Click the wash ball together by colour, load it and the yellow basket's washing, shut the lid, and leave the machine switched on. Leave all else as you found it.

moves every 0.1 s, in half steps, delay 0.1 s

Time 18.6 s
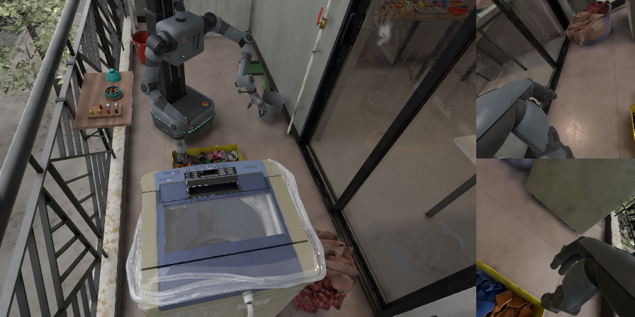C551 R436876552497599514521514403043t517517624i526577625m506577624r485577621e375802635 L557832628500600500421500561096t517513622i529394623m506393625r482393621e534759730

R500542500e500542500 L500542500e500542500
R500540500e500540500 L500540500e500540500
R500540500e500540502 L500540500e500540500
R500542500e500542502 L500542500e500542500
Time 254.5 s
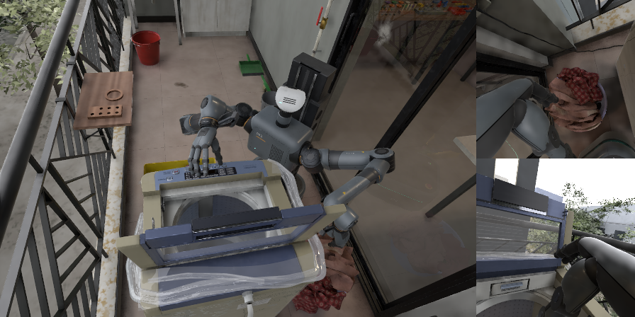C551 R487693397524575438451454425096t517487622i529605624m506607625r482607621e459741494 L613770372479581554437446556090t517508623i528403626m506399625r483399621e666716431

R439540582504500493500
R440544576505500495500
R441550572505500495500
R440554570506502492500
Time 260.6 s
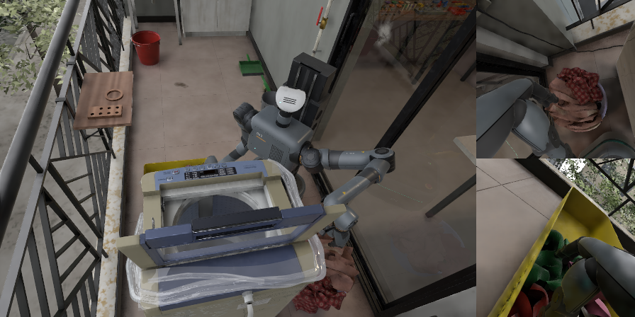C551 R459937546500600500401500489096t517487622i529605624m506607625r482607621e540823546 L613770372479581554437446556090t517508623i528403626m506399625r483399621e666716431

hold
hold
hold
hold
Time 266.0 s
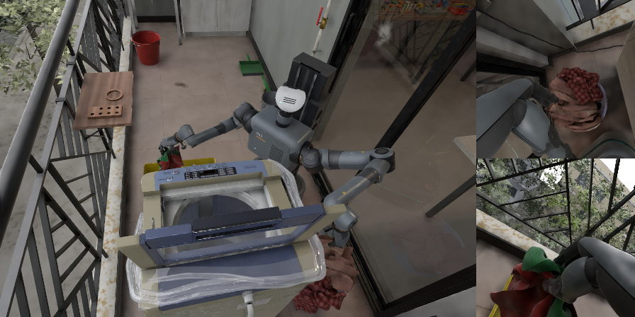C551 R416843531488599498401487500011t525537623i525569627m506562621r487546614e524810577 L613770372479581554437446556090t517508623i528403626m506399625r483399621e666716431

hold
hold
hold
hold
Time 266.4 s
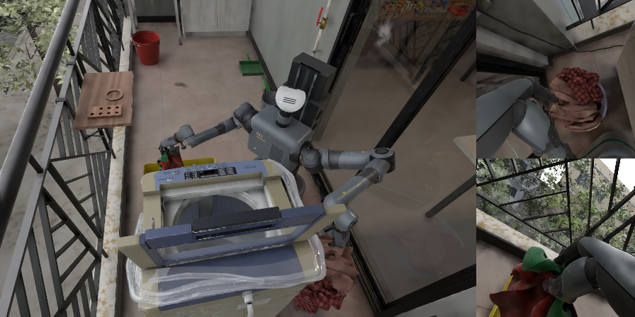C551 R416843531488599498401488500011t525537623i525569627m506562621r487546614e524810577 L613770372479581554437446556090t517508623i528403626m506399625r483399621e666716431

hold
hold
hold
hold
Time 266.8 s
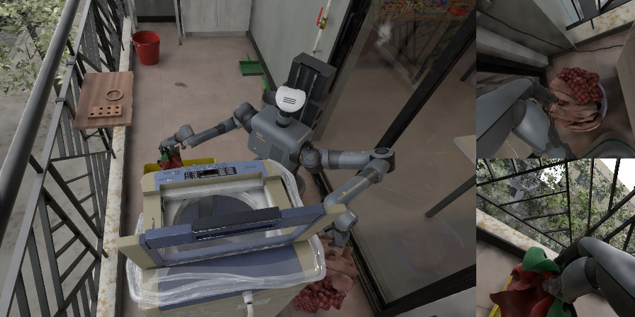C551 R416843531488599498401488500011t525537623i525569627m506562621r487546614e524810577 L613770372479581554437446556090t517508623i528403626m506399625r483399621e666716431

hold
hold
hold
hold
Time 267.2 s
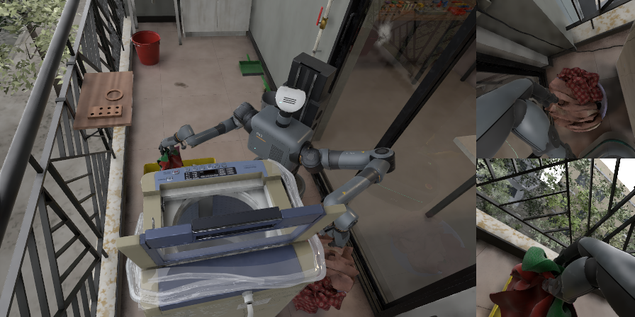C551 R416843531488599498401488500011t525537623i525569627m506562621r487546614e524810577 L613770372479581554437446556090t517508623i528403626m506399625r483399621e666716431

hold
R499478480499496502500
R495456460497492503500
R493438442494490502500m500493497e458496499
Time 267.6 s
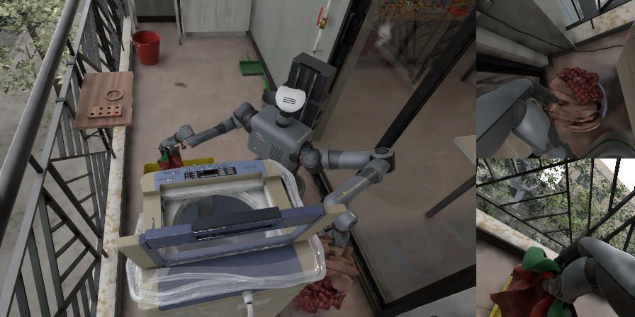C551 R416842530487599498401487499011t525537623i525569627m506562621r487546614e523810577 L613770372479581554437447556090t517508623i528403626m506399625r483399621e666716431

R491428434492488500500
R492424430492486500500
R491422428492486502500m500493497
R491424428492486502500
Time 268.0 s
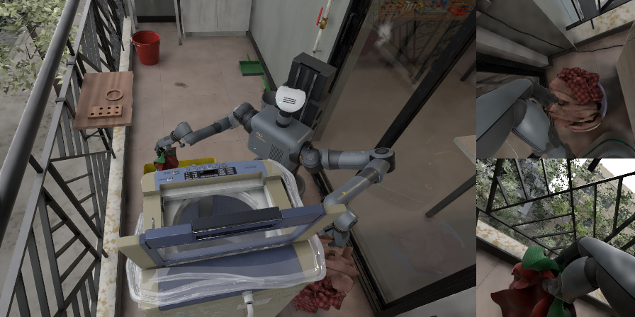C551 R414827515487599491401486491011t526537623i525569627m506561621r487546614e512809576 L613770372479581554437447556090t517508623i528403626m506399625r483399621e666716431

R492424430492484502500
R491424428492484502500i499491498m500493497
R491424428492486502500e430484471
R494424429492486500500
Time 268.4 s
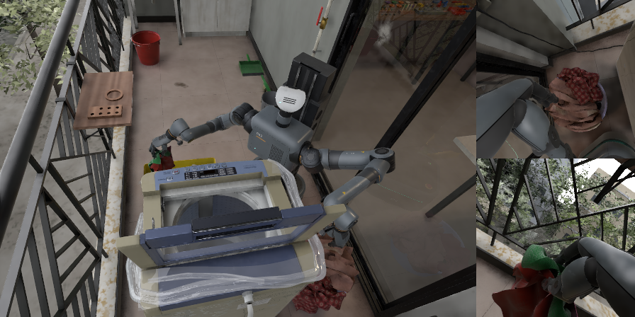C551 R412810499487598484403484480010t526537623i525569626m506560621r487546614e498808570 L613770372479581554437447556090t517508623i528403626m506399625r483399621e666716431

R497420433490484503500m500493497
R501418434490484503500
R504418437490486503500
R509416440491486505500m500493497
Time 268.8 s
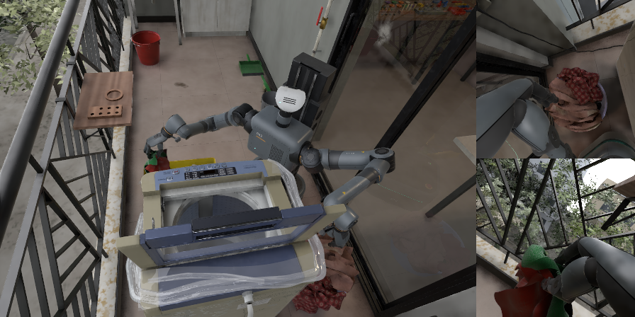C551 R411791482488596475407481470010t527537623i525568626m506559620r487546614e481802559 L613770372479581554437447556090t517508623i528403626m506399625r483399621e666716431

R516416444491486505500
R521414447489486505500
R524412452489486505500i499491498m500493497
R529412455489486505500
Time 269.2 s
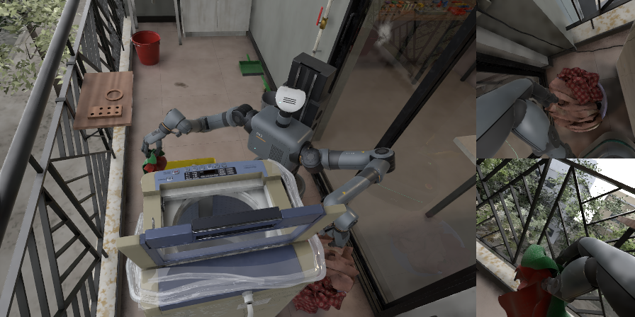C551 R414774471488594468410476463009t528537623i525568626m506558620r487546614e473798553 L613770372479581554437447556090t517508623i528403626m506399625r483399621e666716431

R535410460489488507500
R538410463489488507500m500493496
R540410464489486507500
R543410466488486507500e468456467
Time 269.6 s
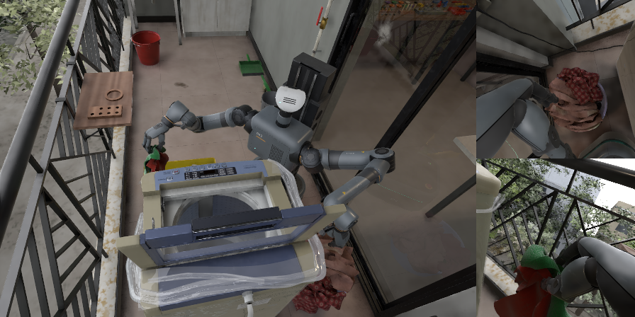C551 R422752460487590459416468456008t528537624i525567626m506557620r487546614e462788542 L613770372479581554437447556090t517508623i528403626m506399625r483399621e666716431

R543410468488488507500
R543412468489488507500
R543412468489488505500
R543410466487486506500
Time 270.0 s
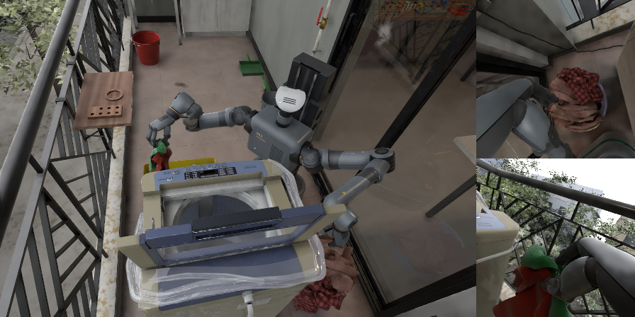C551 R431735453486586452422461452008t528537624i525567626m506557620r487546614e457780536 L613770372479581554437447556090t517508623i528403626m506399625r483399621e666716431

R541412468488486507500i499491498
R543412468488488507500
R543410466488488507500
R543410466488486507500
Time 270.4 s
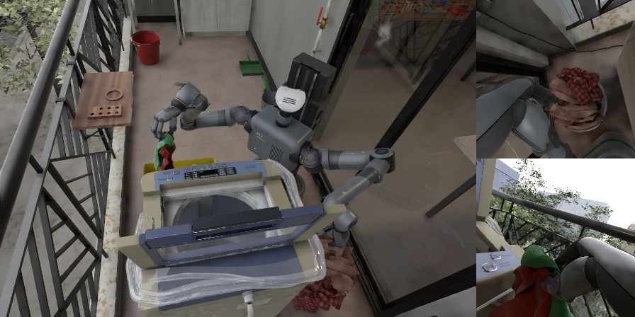C551 R440715445487581443429453448008t528536624i525566626m506557619r487546614e453768527 L613770372479581554437447556090t517508623i528403626m506399625r483399621e666716431

R543412468488486507500
R543412468488488507500m500494497
R543410466488488507500
R543412466489486507500
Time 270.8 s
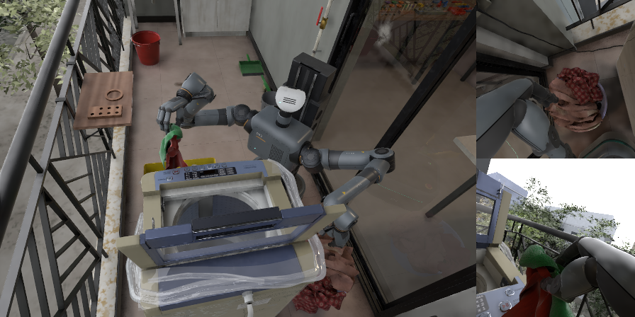C551 R451693437489575434437444446008t529536624i525565626m506556619r487546614e452751515 L613770372479581554437447556090t517508623i528403626m506399625r483399621e666716431

R544416463489486507500m500494497
R550424454491486506500
R554434446493486506500i499492498m500494497
R561450434497486503500
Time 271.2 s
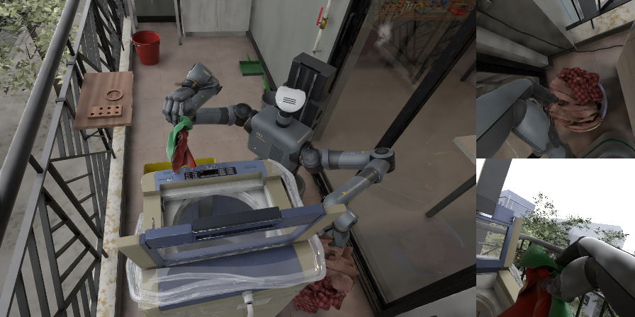C551 R460677429492571430445438444007t529536624i525565626m506556619r487546614e454741507 L613770372479581554437447556090t517508623i528403626m506399625r483399621e666716431

R563470425502486501500m500494497
R563494419508486500500i499492498
R561514418510486499500m500494497
R557530419514488498500i499492498m500494497
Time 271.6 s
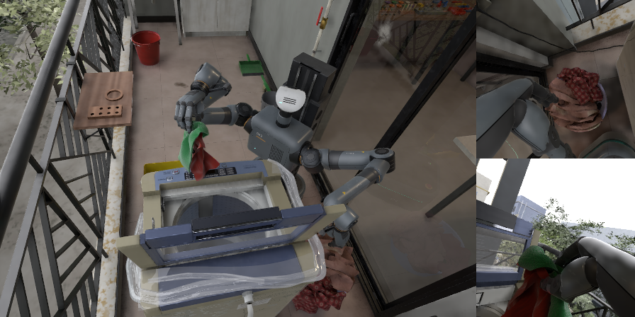C551 R473670413499572431452439437007t529536624i525565626m506555619r487546614e460731495 L613770372479581554437447556090t517508623i528403626m506399625r483399621e666716431

R554540422516490498500m500494497
R554544422515490496500i499492498m500494497
R552548424514490496500m500494497
R548554431512492497500i499492498m500494497
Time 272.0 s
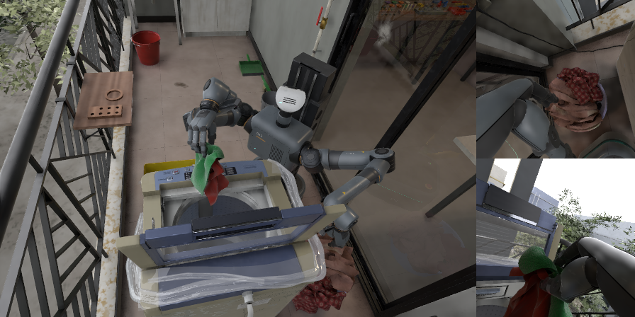C551 R486678395506580440456448427007t529535624i525564626m506554618r487546614e467729484 L613770372479581554437447556090t517508623i528403626m506399625r483399621e666716431

R542558439510494497500
R536560447508496498500i499492498m500494497
R533562454506496498500
R528566459i499492498m500494497e501528489
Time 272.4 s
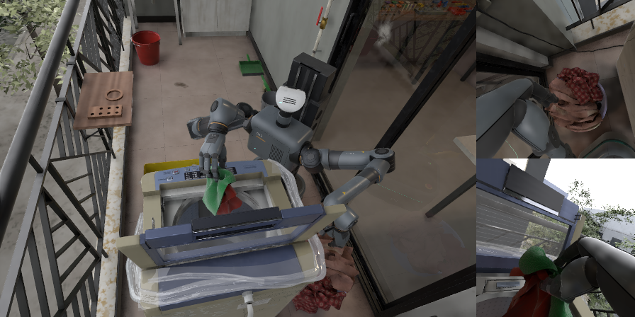C551 R497692380510585448459456420006t529535624i525563626m506553618r487546614e473733476 L613770372479581554437447556090t517508623i528403626m506399625r483399621e666716431

R526570464e498536492
R525572469500498500500i499492498m500494497
R525570469
R521562472
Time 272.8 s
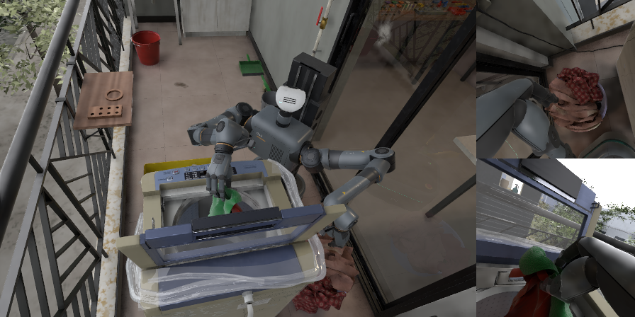C551 R502708372511585448460456420006t529535624i525563626m506552618r487546614e473742474 L613770372479581554437447556090t517508623i528403626m506399625r483399621e666715431

R517548479i499492498m500494497
R510526489
hold
hold
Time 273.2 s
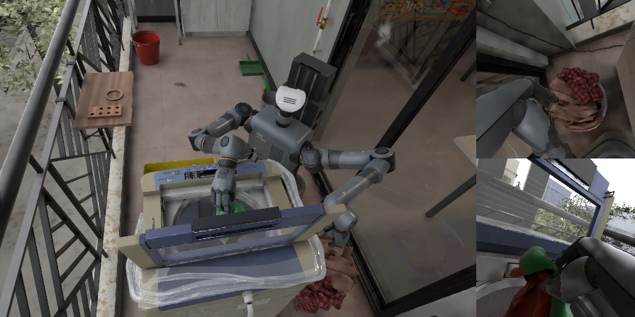C551 R505717368511585448460456420006t529534624i525563626m506552618r487546614e473746473 L613770372479581554437446556090t517508623i528403626m506399625r483399621e666715431

hold
hold
hold
R498498501
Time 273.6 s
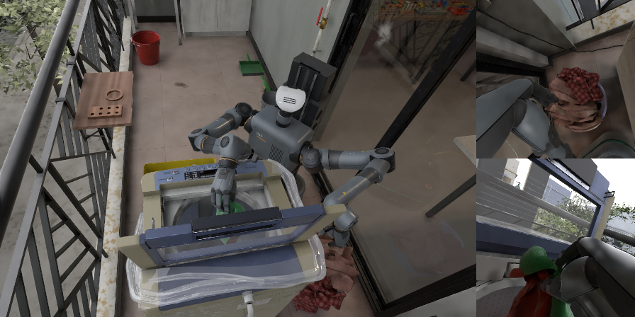C551 R505717368511585448460456420006t529534624i525563626m506552618r487546614e473746473 L613770372479581554437446556090t517508623i528403626m506399625r483399621e666715431

hold
hold
hold
hold
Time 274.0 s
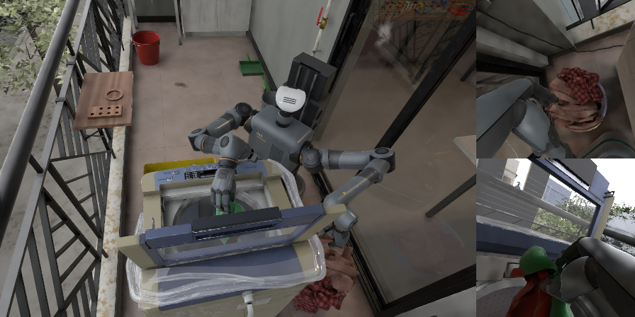C551 R505716368511585448460456420006t529534624i525563626m506552618r487546614e473745473 L613770372479581554437446556090t517508623i528403626m506399625r483399621e666715431

hold
hold
hold
Rt496511497i500495498m500496500r500503502
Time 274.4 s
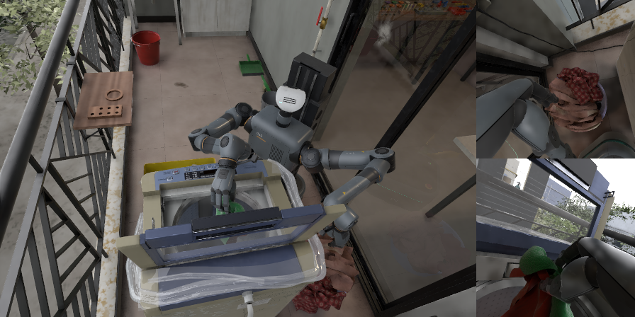C551 R505716368511585448460456420006t529534624i525563626m506552618r487546614e473745473 L613770372479581554437446556090t517508623i528403626m506399625r483399621e666715431

Rt493490501i500504500m500507504r499507504
Rt492484502i501509502r499507504
Rt492481502m500508504r499508504
Rt495480500i501509501m500508503r499508503
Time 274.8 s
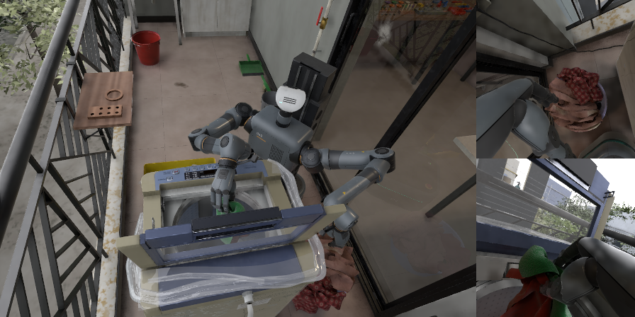C551 R505716368511585448460456419023t523523626i525569627m506558621r487553618e473745473 L613770372479581554437446556090t517508623i528403626m506399625r483399621e666715431

Rt497480499i501509501m500508503r499508503
Rt498482498i501509500m500508503r499508503
Rt498487498i501509500m500508502r499508502
Rt499489498i501509499m500508502r499508502
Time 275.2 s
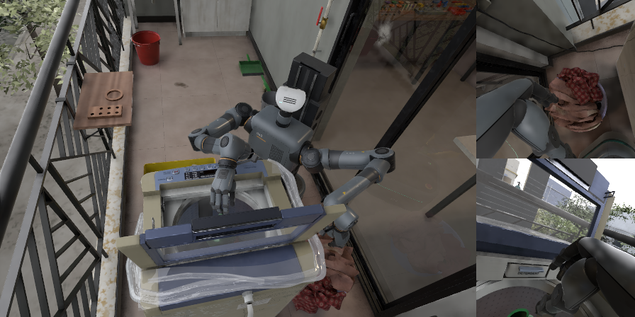C551 R505716368511585448460456419052t519503625i526578628m506566625r486561622e473745473 L613770372479581554437446556090t517508623i528403626m506399625r483399621e666715431

Rt499491498i501509499m500509502r499508502
Rt499493498i501509499m500509501r499509502
Rt499493498i501509499m500509501r499509501
Ri501508499m500509501r499509501
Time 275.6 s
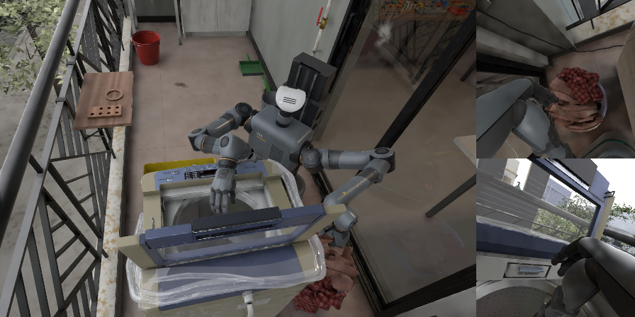C551 R505716368511585448460456419074t518491623i527589627m506577627r485571624e473745473 L613770372479581554437446556090t517508623i528403626m506399625r483399621e666715431

Rt500498500i501506499m500509501r499509501
Rt500499500i501505499m500509501r499509500
Ri500504499m500508500r499509500
Rm500507499r499509500
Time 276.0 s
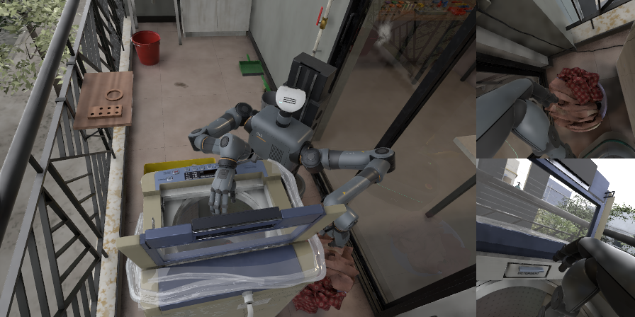C551 R505716368511585448460456419090t517487622i528598626m506589629r484584625e473745473 L613770372479581554437446556090t517508623i528403626m506399625r483399621e666715431

Ri500502500m500506499r499509499
Rm500506499r499509499
Ri500502500m500506499r499508499
Ri501505498m500506498r499508498
